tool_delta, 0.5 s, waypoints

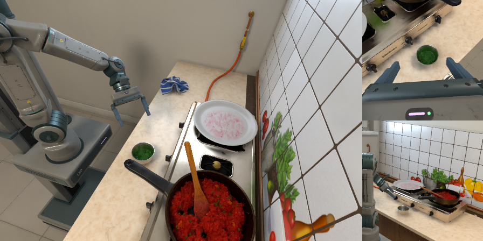R -151 556 550, 42 67 -61, -82 -1 -58, 110. Camera 721, 5 71 70, 100 -7 0

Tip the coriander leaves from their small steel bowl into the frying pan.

R468514569496510505500
